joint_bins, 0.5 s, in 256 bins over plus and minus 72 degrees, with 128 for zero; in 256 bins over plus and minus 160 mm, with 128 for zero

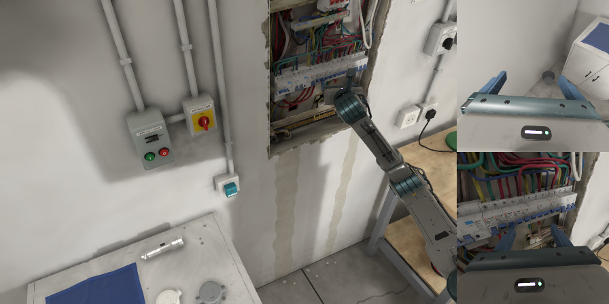R joints 50 68 99 0 -95 36, 495 -782 484, 33 -92 -20, -94 -34 2, 74. L joints 21 115 81 -68 65 -19, 505 702 524, 76 12 -64, -6 -97 -25, 110. Torso joints 731. Camera 414 234 1103, 33 -65 -68, -92 -38 -9

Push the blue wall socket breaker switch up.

125 134 140 133 118 132 172 127 129 128 129 128 128 255 128
